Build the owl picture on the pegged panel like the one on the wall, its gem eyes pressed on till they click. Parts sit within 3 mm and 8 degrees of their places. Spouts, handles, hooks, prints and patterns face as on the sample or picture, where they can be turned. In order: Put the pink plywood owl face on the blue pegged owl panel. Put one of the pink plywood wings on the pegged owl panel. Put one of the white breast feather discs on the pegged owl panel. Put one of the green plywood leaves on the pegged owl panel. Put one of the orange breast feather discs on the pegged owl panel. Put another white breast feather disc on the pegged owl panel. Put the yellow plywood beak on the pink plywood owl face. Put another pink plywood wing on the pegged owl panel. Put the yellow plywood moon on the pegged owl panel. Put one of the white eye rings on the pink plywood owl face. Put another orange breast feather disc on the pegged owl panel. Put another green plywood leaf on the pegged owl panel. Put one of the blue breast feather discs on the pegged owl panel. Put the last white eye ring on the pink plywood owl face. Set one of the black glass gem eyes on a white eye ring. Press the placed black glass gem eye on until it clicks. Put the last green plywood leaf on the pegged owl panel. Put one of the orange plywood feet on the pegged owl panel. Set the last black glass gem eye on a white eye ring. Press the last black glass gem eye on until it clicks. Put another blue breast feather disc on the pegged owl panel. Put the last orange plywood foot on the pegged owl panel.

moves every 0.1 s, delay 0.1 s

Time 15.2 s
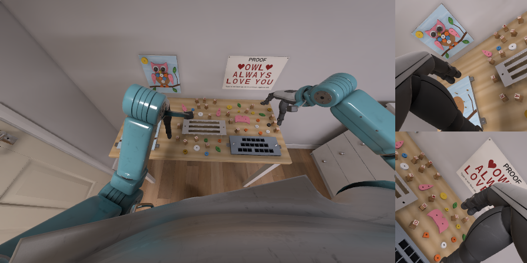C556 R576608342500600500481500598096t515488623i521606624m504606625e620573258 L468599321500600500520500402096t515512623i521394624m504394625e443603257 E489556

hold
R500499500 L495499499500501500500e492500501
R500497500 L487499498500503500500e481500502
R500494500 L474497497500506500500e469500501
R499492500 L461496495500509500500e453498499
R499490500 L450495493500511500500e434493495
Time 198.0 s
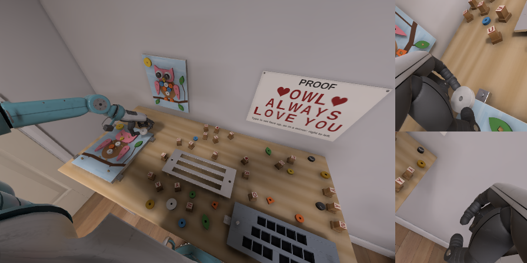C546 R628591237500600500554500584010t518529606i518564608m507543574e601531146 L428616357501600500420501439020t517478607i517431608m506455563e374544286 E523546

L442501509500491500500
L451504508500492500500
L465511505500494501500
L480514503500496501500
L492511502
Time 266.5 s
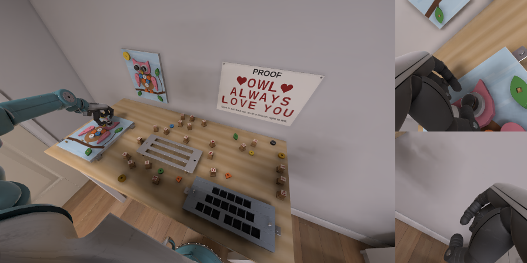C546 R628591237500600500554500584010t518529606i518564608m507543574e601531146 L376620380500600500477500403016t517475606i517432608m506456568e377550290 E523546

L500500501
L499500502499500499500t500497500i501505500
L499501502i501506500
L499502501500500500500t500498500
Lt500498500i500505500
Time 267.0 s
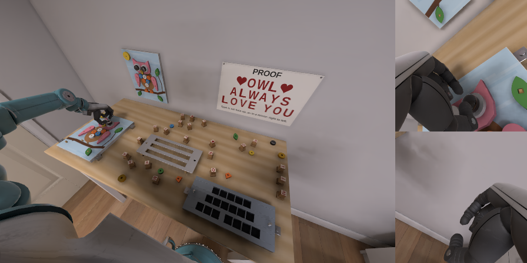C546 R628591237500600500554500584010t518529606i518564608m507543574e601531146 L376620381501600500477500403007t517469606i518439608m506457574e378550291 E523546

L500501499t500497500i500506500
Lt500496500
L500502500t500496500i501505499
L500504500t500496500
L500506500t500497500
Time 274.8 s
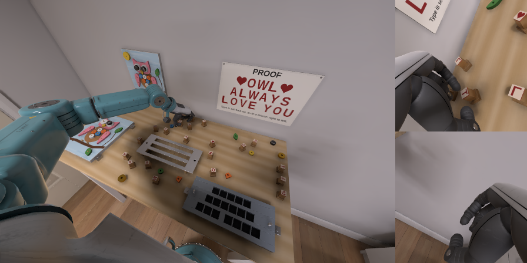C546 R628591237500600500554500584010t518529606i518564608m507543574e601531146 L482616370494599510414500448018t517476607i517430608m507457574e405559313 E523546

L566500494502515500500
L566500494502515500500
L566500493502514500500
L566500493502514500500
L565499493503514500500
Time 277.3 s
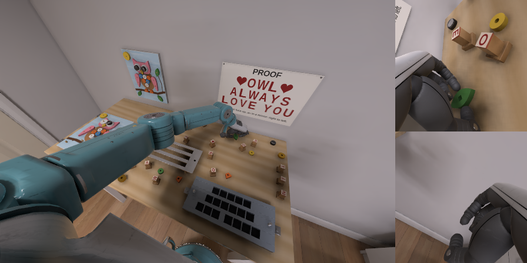C546 R628591237500600500554500584010t518529606i518564608m507543574e601531146 L546633363498598519400500491018t517476607i517431608m507457574e467570313 E523546

Lt500496500
Lt500498499i500505500
Li500505500
Lt500502500i500501500
Lt500500499i500501499m500500499
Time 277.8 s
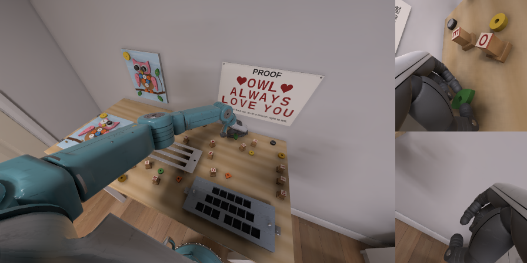C546 R628591237500600500554500584010t518529606i518564608m507543574e601531146 L546633363498598519400500491010t517472606i518437608m507457574e467570313 E523546

Lt500497498i501502498m500500497
Lt500495498i501504498
Lt500495499i501505498m500500497
Lt500495499m500500497
Li500506498m500500497
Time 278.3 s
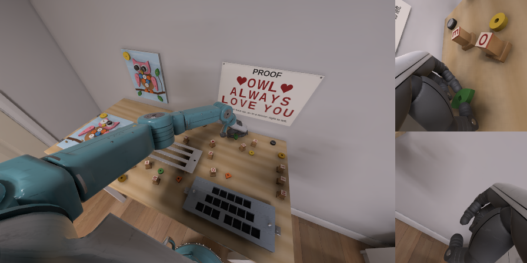C546 R628591237500600500554500584010t518529606i518564608m507543574e601531146 L546633363498598519400500491009t518471606i518437607m507457570e467570313 E523546

Li501506498m500500497
Lm500500497
hold
Li501507497m500500497
hold
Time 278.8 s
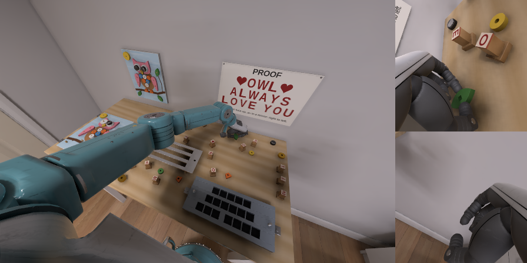C546 R628591237500600500554500584010t518529606i518564608m507543574e601531146 L546633363498598519400500491009t518470606i518437608m507457566e467570313 E523546

hold
L500494500m500499498
L500487500
L500477501
L500471500
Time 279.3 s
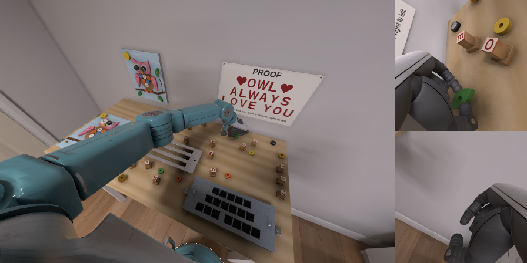C546 R628591237500600500554500584010t518529606i518564608m507543574e601531146 L546629363498598519400500491009t518470606i518437608m507456563e466569314 E523546

L500470500
L500475500e493486507
L500483500e496489505
L500491500499500500500
L500496500
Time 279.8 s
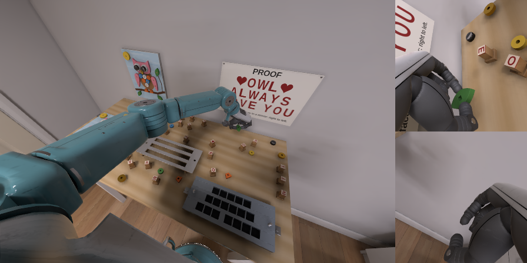C546 R628591237500600500554500584010t518529606i518564608m507543574e601531146 L546617363498598519400500491009t518470606i518437608m507456563e462562318 E523546

hold
L500500500
hold
B500500501
B500501509
B500501524
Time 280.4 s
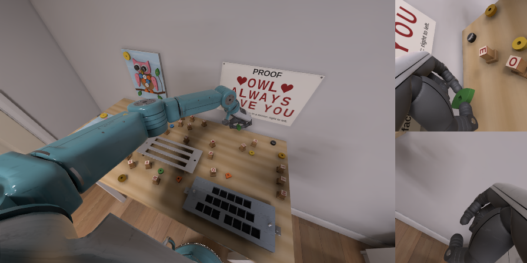C546 R628591237500600500554500584010t518529606i518564608m507543574e600531145 L546616363498598519400500491009t518470606i518437608m507456563e462562318 E523546

B500501541
B500501554
B501502562
B501502565
B501502563
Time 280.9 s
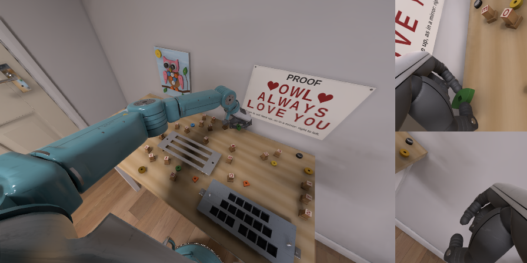C546 R628591237500600500554500584010t518529606i518564608m507543574e601531146 L546616363498598519400500491009t518470606i518437608m507456563e462562318 E523546

B500501555
B500501543
B500501528
B500500512
hold
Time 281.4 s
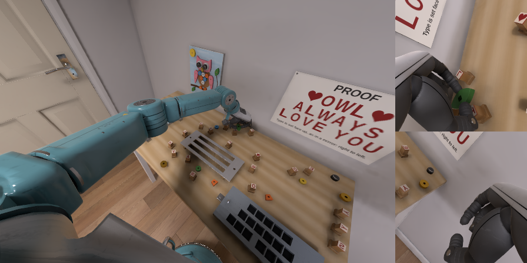C546 R629591237500600500554500584010t518529606i518564608m507543574e601531145 L546616363498598518400500491009t518470606i518437608m507456563e463562318 E523546

hold
hold
hold
L492500502500497500500
L482500503500494500500
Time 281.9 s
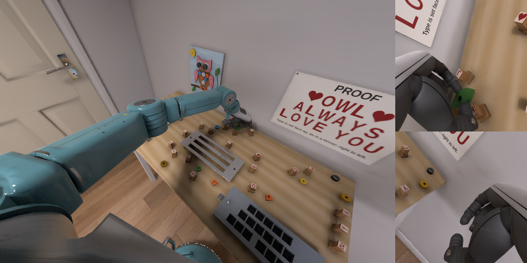C546 R628591237500600500554500584010t518529606i518564608m507543574e601531146 L546616363498598518400500491009t518470606i518437608m507456563e462562318 E523546

L468500506500489500500
L457500509500485500500
L446500511500482500500
L440500512500480500500
L437500513499478500500e448497498
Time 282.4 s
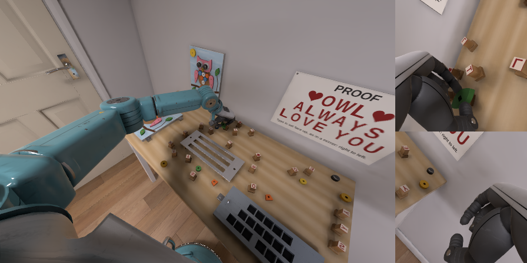C546 R628591237500600500554500584010t518529606i518564608m507543574e600531146 L524616368494598518406500466009t518470606i518437608m507456563e443562321 E523546

L437501513499478500500e452495495
L438500513500478500500e455496492
L437501513500478500500e458497490
L437500513500478500500
L437500513500478501500
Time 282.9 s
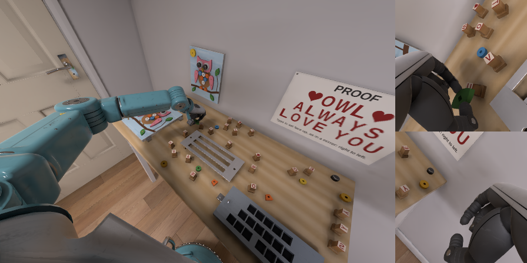C546 R628591237500600500554500584010t518529606i518564608m507543574e601531146 L491617375488598514427501432009t518470606i518437608m507456563e417561318 E523546

L438500513500478501500
L437501514499478500500
L437500514500479500500
L437500513500479501500e476491487
L438500513500478501500
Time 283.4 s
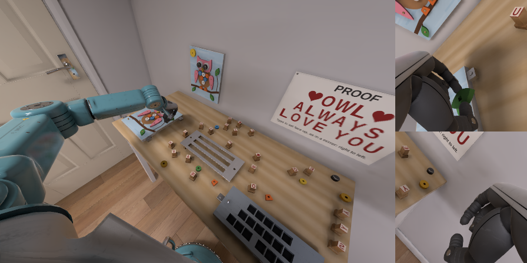C546 R628591237500600500554500584010t518529606i518564608m507543574e601531146 L457617381483598508459500409009t518470606i518437608m507456563e400559310 E523546

L437500514500478500500
L436501513500478500500
L437500513500478500500
L437500513500478501500
L438500514500479501500
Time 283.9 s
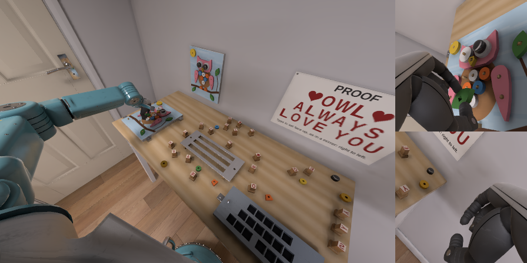C546 R628591237500600500554500584010t518529606i518564608m507543574e601531146 L423617388482598500499500400009t518470606i518437608m507456563e391556305 E523546

L439501513500479501500
L443505511500481500500e501498502
L458513508500486500500
L475520506501491501500
L490519503
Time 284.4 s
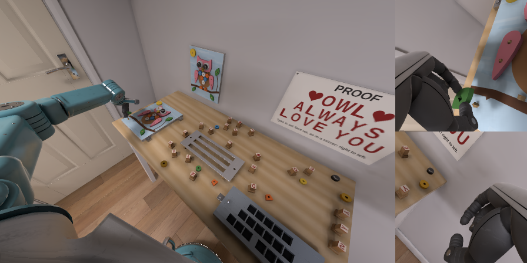C546 R628591237500600500554500584010t518529606i518564608m507543574e601531146 L395621394482598494532500405009t518470606i518437608m507456563e392556305 E523546

L498512501
L500505500500500500500
Lt500497499i502507496m500499500
hold
hold
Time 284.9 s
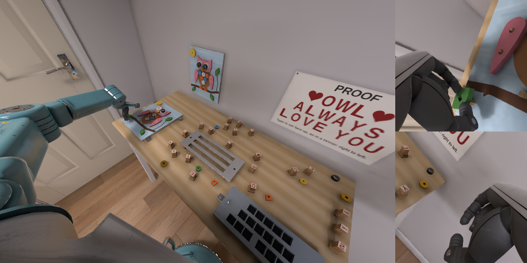C546 R628591237500600500554500584010t518529606i518564608m507543574e600531146 L394625394482598494533500405009t518470607i518437608m507455563e393558305 E523546

hold
hold
L501500500
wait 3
L501501498500504500500
L501503497500507500500
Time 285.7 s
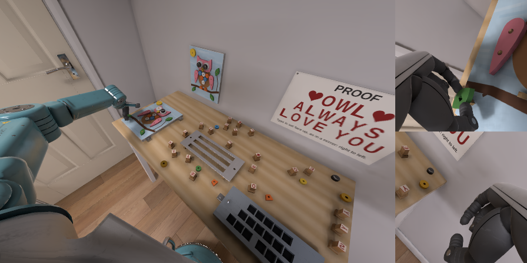C546 R628591237500600500554500584010t518529606i518564608m507543574e601531146 L394625394482598494532500405010t518471607i519437607m507455563e392558305 E523546

L500503498500505500500
L500503500
L500503500
L500504500
L500506500
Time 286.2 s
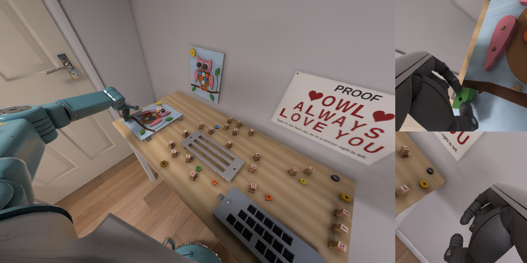C546 R628591237500600500554500584010t518529606i518564608m507543574e600531146 L395626393482598495526500403010t518471607i519437607m507455563e391558304 E523546

L500508500
L500507500
Li500505498
L500501499
Li500506498
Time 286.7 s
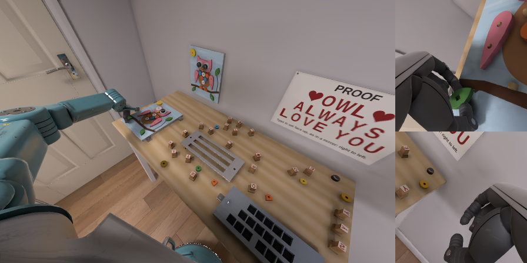C546 R628591237500600500554500584010t518529606i518564608m507543574e601531146 L395628393482598495526500403009t517471607i519438606m507455563e392559305 E523546

L500500499t501496498
L500494499
L500489499
L500489499
L500492500t500498499i501504499
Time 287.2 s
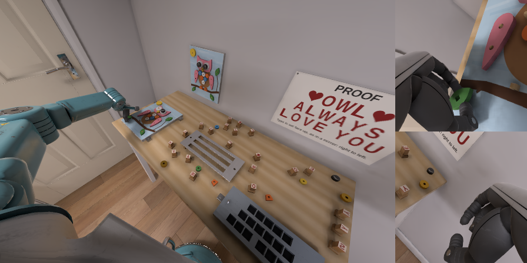C546 R628591237500600500554500584010t518529606i518564608m507543574e601531146 L395626393482598495526500404009t518470607i518438607m507455563e391558304 E523546

Lt499500499i500503499m500501501
Lm500501502
Lm500501503
hold
hold
